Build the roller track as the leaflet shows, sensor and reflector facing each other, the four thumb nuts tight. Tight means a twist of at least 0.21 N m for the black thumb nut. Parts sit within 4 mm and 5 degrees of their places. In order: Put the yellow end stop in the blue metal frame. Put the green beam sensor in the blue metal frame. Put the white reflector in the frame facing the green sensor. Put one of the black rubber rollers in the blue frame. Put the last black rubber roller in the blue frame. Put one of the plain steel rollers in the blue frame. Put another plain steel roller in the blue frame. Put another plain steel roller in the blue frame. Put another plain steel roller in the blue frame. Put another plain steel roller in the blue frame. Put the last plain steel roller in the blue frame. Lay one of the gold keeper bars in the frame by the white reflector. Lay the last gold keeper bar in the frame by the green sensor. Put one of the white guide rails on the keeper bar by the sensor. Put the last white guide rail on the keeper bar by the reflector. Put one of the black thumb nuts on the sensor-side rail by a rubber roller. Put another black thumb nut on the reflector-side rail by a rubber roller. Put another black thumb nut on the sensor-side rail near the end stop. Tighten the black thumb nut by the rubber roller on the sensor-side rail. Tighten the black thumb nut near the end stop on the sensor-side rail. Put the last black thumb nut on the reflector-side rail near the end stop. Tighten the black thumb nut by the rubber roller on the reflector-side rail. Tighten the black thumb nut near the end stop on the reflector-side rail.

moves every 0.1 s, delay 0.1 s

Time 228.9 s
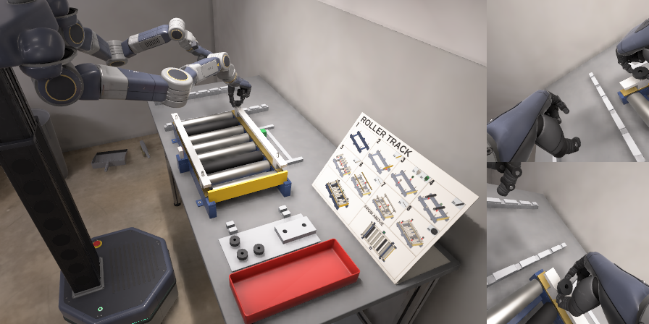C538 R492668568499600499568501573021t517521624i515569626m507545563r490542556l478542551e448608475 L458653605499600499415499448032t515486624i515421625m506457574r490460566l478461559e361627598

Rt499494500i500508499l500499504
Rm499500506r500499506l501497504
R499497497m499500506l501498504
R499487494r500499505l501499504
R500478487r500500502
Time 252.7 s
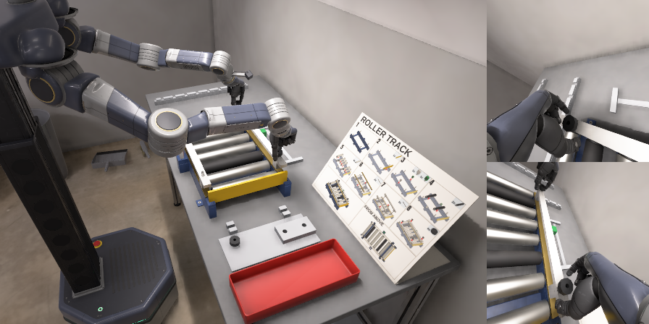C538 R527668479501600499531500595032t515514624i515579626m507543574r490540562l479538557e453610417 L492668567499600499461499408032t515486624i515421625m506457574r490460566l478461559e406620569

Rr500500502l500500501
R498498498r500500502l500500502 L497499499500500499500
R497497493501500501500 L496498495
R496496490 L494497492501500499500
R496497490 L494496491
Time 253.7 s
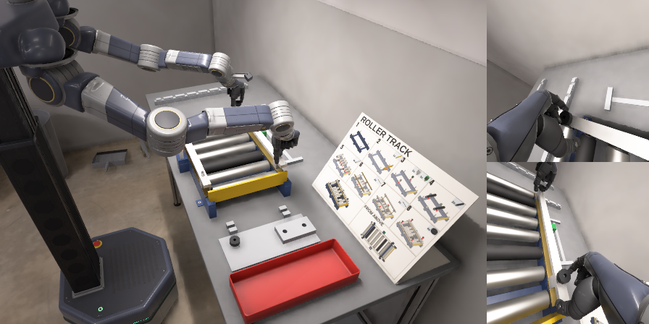C538 R529667472500600500531500595035t515514624i515585625m507543574r490540566l479539560e453608414 L493667561501600500461500408035t515486624i515415625m506457574r490460566l478461559e408620565

R487499484i501491500 L485499485i500511500
R480499491i502491500 L479499491i499512500
R478498500 L477500502e491506511
R482499510 L483500511i499500500
R489500516i500503500 L491501518i500496500
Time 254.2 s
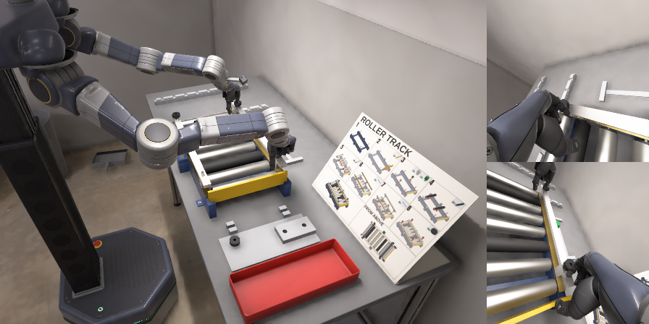C538 R523667465500600500531500595030t515514624i515575625m507543574r490540566l479539560e449610406 L486667555501600500461501408030t515486624i515426625m506457574r490460566l478461559e405623567

R497501518i500504500e505497507 L499501518i500495500
R504500516i499506501 L505501516i500493500
R511499513i499508501 L512500512i500491500
R517499507i498510501 L518500506i500490500
R520499499i497509500 L520500497
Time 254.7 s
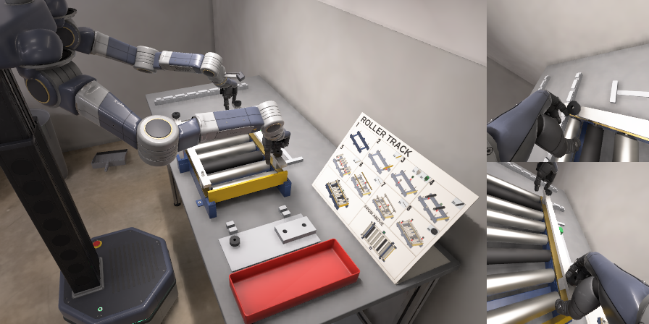C538 R522667474499600500530500595030t515514624i517576625m507543574r490540566l479539560e452609412 L486667564500600500462500408031t515486624i514421625m506457574r490460566l478461559e404622569

R519500490i497505500 L517500489i502497501
R511499485i498500500 L510498484i502501501
R501498483i500497500 L500497483i501503501
R493497484i501496500 L491498485i500504500
R486498488i501495500 L485499488i500506500
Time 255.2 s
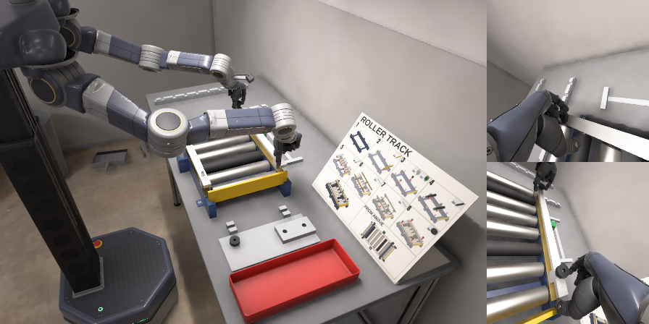C538 R529667468500600500531500595035t515514624i514584625m507543574r490540566l479539560e452609413 L493667558500600500461500408036t515486624i516413626m506457574r490460566l478461559e408620564

R482499493i502494500 L481499494i499509499e494505506
R479499501i503494500 L479499503i499508499e491505511
R480499510i503497500 L481500512i498504499e490505512
R486499518 L489501518i498500500
R496500519 L498501520
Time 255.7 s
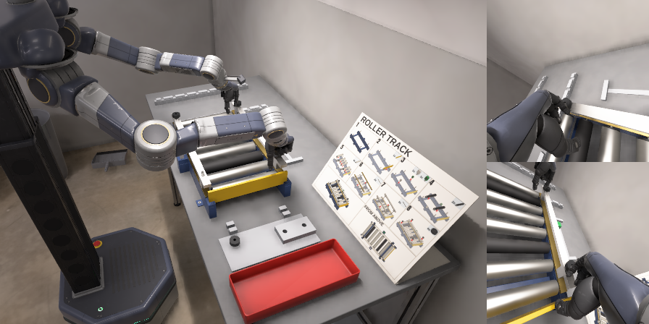C538 R522667466500600500532500595031t515514624i516576625m507543574r490540566l479539560e448611406 L485667556501600500460501408030t515486624i517425625m506457574r490460566l478461559e404623569

R504501518i500504500 L506501517i498496501
R511500512i499505500 L512501512i498493501
R516499506i498507500 L516501505i499491501
R518499498i498507501 L518500496i500493500
R518500490i498504500 L516499489i501497500
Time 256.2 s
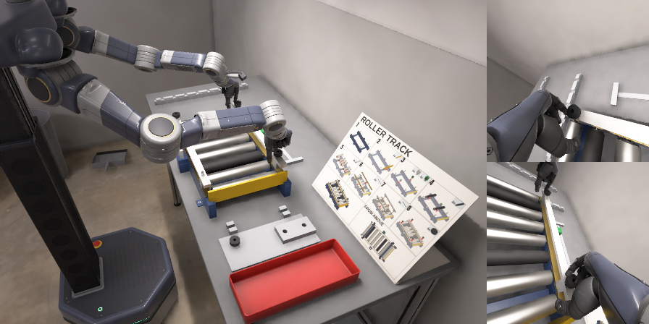C538 R524667475499600500530500595033t515514624i517581625m507543574r490540566l479539560e452610414 L488668564500600500462500408033t515486624i513419626m506457574r490460566l478461559e405621568

R512500485i497499500 L511498484i502501500
R504499481e501495498 L502498481i503504500
R494498483i499496500 L493498482i502507500
R486498486i500494500 L485499485i501509500
R481498493i501495500 L481499492i499511500
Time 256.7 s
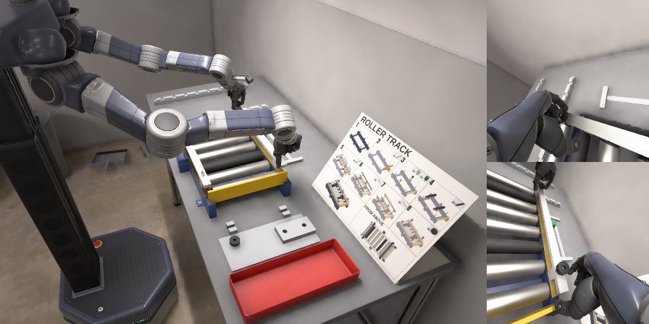C538 R529668467500600500531500595034t515514624i513583625m507543574r490540566l479539560e451609410 L492668557501600500460500408036t515486624i517413626m506457574r490460566l478461559e407621565

R479498500 L478499502i499510499
R481498510i502497500 L481500512i498505499e491504513
R488499517i501500500 L490500518i499500500
R496501520i501502500 L498501519i498496501
R504501518i501506501 L506501515i499494501
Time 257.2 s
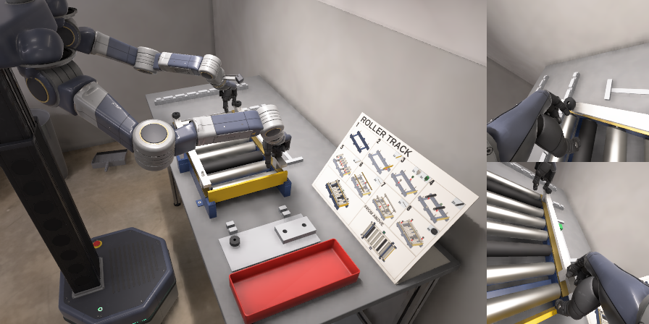C538 R521667468500600500531500595029t515514624i515573625m507543574r490540566l479539560e448610406 L484667559501600500461501408029t515486624i516427625m506457574r490460566l478461559e403624570

R511501513i500510501 L512501511i499491501
R517501507i498511501 L517501505i500491500
R519500499i498510500 L519500497i501493500
R519500490i498506500 L516499489i502497500
R512500485i498501500 L509498483i502501500
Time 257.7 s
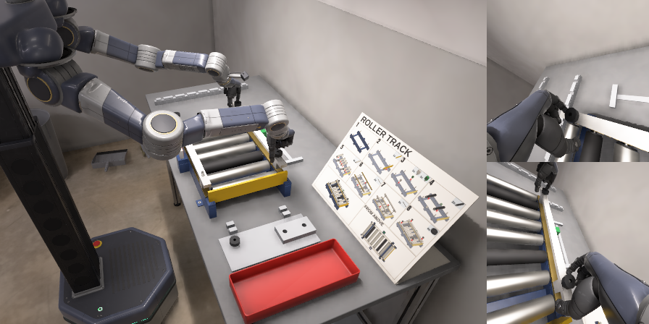C538 R526667475499600500530500595034t515514624i516583626m507543574r490540566l479539560e452610414 L489668564500600500462500408034t515486624i514417625m506457574r490460566l478461559e405621568

R503498482i498498500 L501497482i501503500
R493497484i499496500 L492498484i500505500
R486498487i500495500e493500483 L485499487i500507500
R482499493i501494500 L481500494i499509500
R479498501i502493500 L478500503i498508500
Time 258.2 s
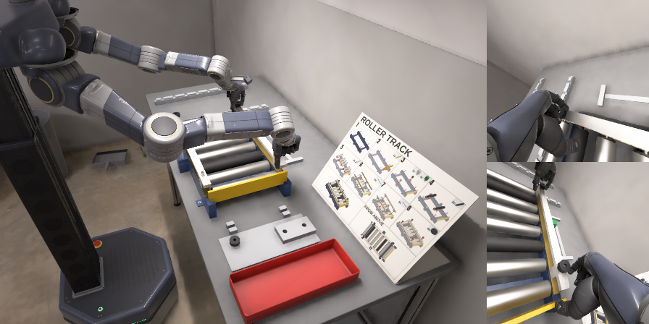C538 R528668466500600500532500595035t515514624i513585625m507543574r490540566l479539560e451609411 L491668555501600500460500408035t515486624i517415625m506457574r490460566l478461559e407621564

R481499511i502496500 L481500512i498503500e491504513
R487500518i502499500 L489500518i498500500
R495500520i502502500 L498501520i499498500
R503501518 L505501517i499495500
R511500513i500508501 L512501511i499492501
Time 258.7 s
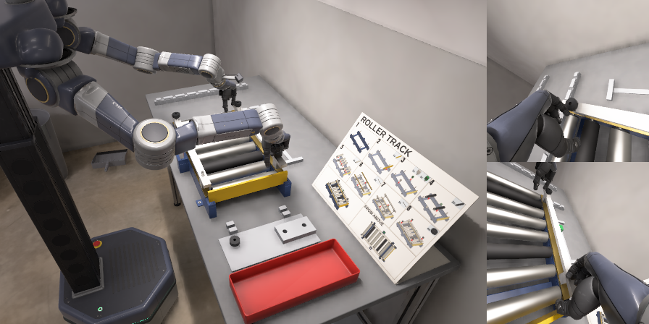C538 R520667471500600500531500595028t515514624i517572625m507543574r490540566l479539560e449610408 L484668561501600500461500408028t515486624i515428625m506457574r490460566l478461559e402623571

R517500507i498510501 L517500505i500491501
R518500506i498510501 L517499503i501493500
R515500508i498507500 L513500507i502498500
R506500510i498502500 L507500509
R500498507i499498500 L501498507i500502500
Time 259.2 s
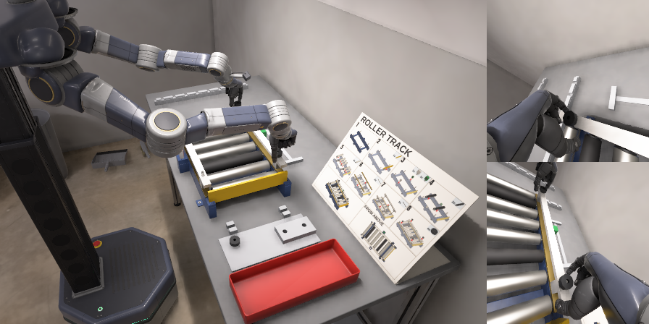C538 R528668477499600500531500595034t515514624i516583626m507543574r490540566l479539560e454609417 L491669566500600500461500408033t515486624i515418625m506457574r490460566l478461559e406620569

Ri499496500 L498498504i500503500
hold
hold
L499500500
R499500501
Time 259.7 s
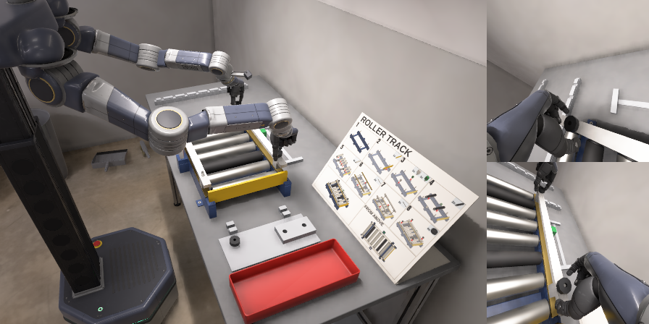C538 R528668478500600500531500595032t515514624i515580626m507543574r490540566l479539560e454609418 L492668567501600500461500408032t515486624i515420626m506457574r490460566l478461559e406620569

R498499498 L497499498
R496498494 L495499494
R494498491 L494498492
R494498491 L495498491
R499499491 L499499491
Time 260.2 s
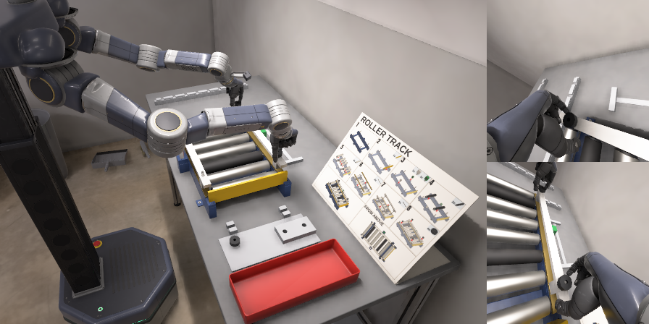C538 R527668476500600500531500595032t515514624i515580626m507543574r490540566l479539560e453609415 L490668565500600500461500408032t515486624i515420626m506457574r490460566l478461559e405621569

R506499490i501498500 L505500489i500502500
R507499487i501495499 L506499485i501505500
R504499483i500494499 L502499482i501507500
R496499482i500492499e497498491 L494499482i501509500
R487499483i500491500e493500483 L486499484i500511499e498503501
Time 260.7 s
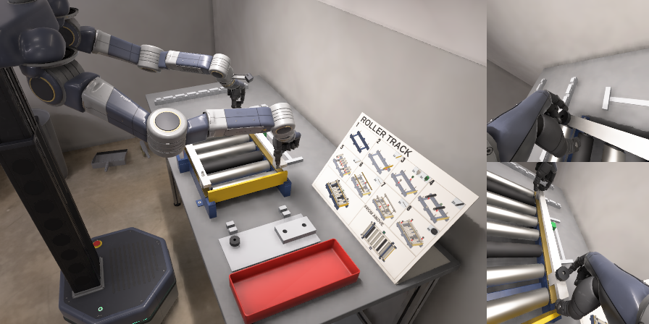C538 R529668471500600500531500595035t515514624i515584625m507543574r490540566l479539560e453609415 L493668560501600500461500408036t515486624i515414626m506457574r490460566l478461559e408620565

R481498490i501491500e491503482 L480500490i499513499e494505506
R478498500i502493500e491504486 L478500501i498509499
R482498509i501499500 L483500511i499501500
R489500515i500503500 L490500517i500496501
R497501518i500504500 L498501517i500495501
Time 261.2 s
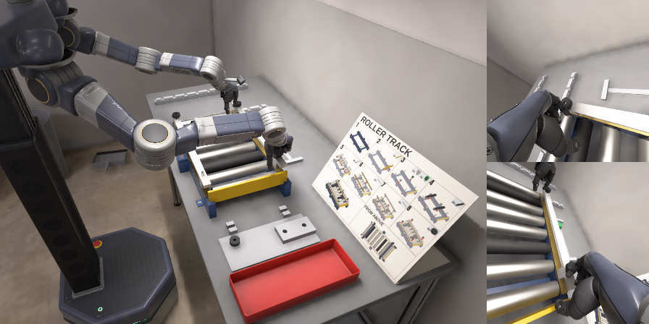C538 R521667468500600500531500595030t515514624i515575625m507543574r490540566l479539560e448610406 L484668557501600500461501408029t515486624i515426625m506457574r490460566l478461559e403624570

R504500517i500506501 L504501516
R510500513i499510501 L510501513i500491501
R516500508i498511501 L517501509i500489501
R520500501i497511501 L520500500i501489500
R521500491i497507500 L518500491
